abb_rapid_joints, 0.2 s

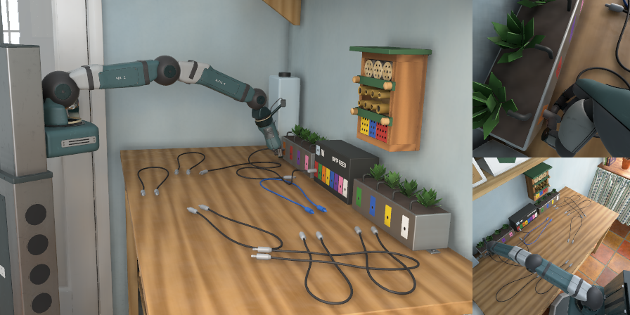R joints 18 75 39 44 123, 824 -226 34, 74 29 -61, -37 -58 -73, 0, tips 16 39 104, 18 59 108, 7 45 62. Torso joints 649. Base. Camera -735 -1616 479, 67 71 -22, 73 -69 2
MoveAbsJ [17.9,74.9,38.6,43.7,123.5], vmax, fine, tool0;
g_MoveTo 0.0;
Set_thumb [15.9,38.5,103.8];
Set_index [18.1,59.4,107.8];
Set_middle [6.5,44.9,62.0];
Set_torso [648.6];
Set_base [0.0,0.0,0.0];

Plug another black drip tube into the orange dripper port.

MoveAbsJ [17.9,76.5,34.9,45.0,123.1], vmax, fine, tool0;
Set_thumb [21.5,60.3,88.6];
Set_index [23.9,35.2,90.1];
Set_middle [6.5,45.6,61.2];
Set_base [-0.1,0.0,0.0];
